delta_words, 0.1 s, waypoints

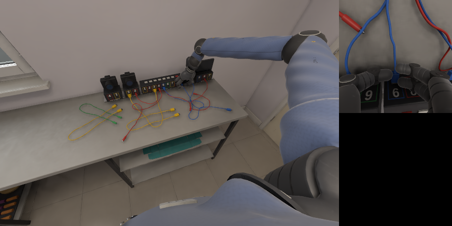R 99 657 858, -23 94 25, -94 -15 -32, 7, tips 0 -17 159, 15 9 160, -15 16 159. Base. Head -19 49. Camera 695, 0 76 66, 100 0 0

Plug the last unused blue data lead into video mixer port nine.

R left 3 away 6 tipaway 0 close 7t500521486i500481489m500483491 B500500500 E502500
